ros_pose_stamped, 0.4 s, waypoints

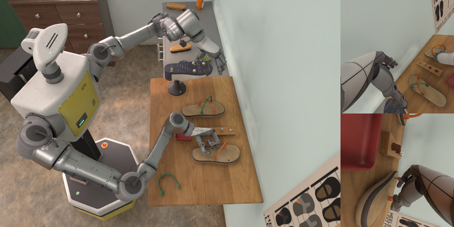R 713 76 45, 66 -54 -52, 64 77 2, 13, tips 16 30 122, 18 72 124, 7 47 80, -11 43 71. L 589 343 296, 0 0 -100, -100 0 0, 104, tips 9 10 133, 25 -112 135, 6 -113 135, -11 -113 131. Base. Camera 690 -472 1063, -19 55 -81, 95 32 0
right_pose: {position: {x: 0.7129, y: 0.0765, z: 0.0451}, orientation: {x: 0.299, y: 0.820, z: -0.158, w: 0.463}}
right_gripper: {position: 0.0131}
right_thumb: {thumb_x: 0.0163, thumb_y: 0.0299, thumb_z: 0.1218}
right_index: {index_x: 0.0176, index_y: 0.0717, index_z: 0.1237}
right_middle: {middle_x: 0.0067, middle_y: 0.0467, middle_z: 0.0801}
right_ring: {ring_x: -0.0108, ring_y: 0.0431, ring_z: 0.0710}
left_pose: {position: {x: 0.5893, y: 0.3427, z: 0.2960}, orientation: {x: 0.708, y: -0.707, z: 0.000, w: 0.001}}
left_gripper: {position: 0.1037}
left_thumb: {thumb_x: 0.0088, thumb_y: 0.0099, thumb_z: 0.1331}
left_index: {index_x: 0.0249, index_y: -0.1125, index_z: 0.1348}
left_middle: {middle_x: 0.0065, middle_y: -0.1126, middle_z: 0.1353}
left_ring: {ring_x: -0.0114, ring_y: -0.1133, ring_z: 0.1313}
base: {forward: 0.0000, left: 0.0000, turn_left: 0.000}

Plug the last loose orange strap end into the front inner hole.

right_pose: {position: {x: 0.7437, y: 0.1255, z: 0.0455}, orientation: {x: 0.403, y: 0.778, z: -0.230, w: 0.424}}
right_gripper: {position: 0.0134}
right_thumb: {thumb_x: 0.0166, thumb_y: 0.0298, thumb_z: 0.1219}
right_index: {index_x: 0.0175, index_y: 0.0714, index_z: 0.1236}
right_middle: {middle_x: 0.0072, middle_y: 0.0470, middle_z: 0.0794}
right_ring: {ring_x: -0.0107, ring_y: 0.0430, ring_z: 0.0710}
left_pose: {position: {x: 0.5898, y: 0.3430, z: 0.2955}, orientation: {x: 0.707, y: -0.707, z: 0.000, w: 0.001}}
base: {forward: 0.0005, left: 0.0004, turn_left: 0.000}
